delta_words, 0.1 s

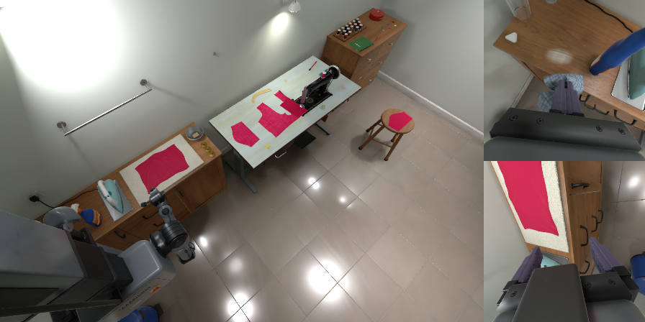R -581 1419 533, -33 85 41, 56 53 -63, 94. L -1023 1445 231, -49 81 33, 55 0 83, 3. Base. Camera 1604, -2 88 48, 100 3 0

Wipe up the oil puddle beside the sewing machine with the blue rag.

R right 1 away 1 L right 1 away 1 tipaway 0 close 3 B496472500
